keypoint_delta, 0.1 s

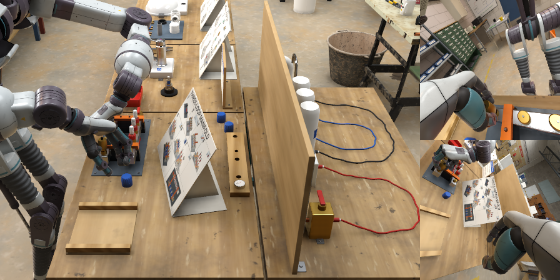R -259 849 1127, 38 88 -29, 56 3 83, 36, tips 21 30 153, 30 86 155, 5 87 155. L -394 1074 1558, 1 100 -1, 82 0 57, 23, tips 22 -36 153, 31 -79 155, 5 -79 154. Base. Camera 1185, 0 56 83, 100 -1 0

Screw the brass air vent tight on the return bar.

R500500500502501504497500496t500500500m500499500 L502499498490500482506500522t501490497i499507498m501504499 B500500500
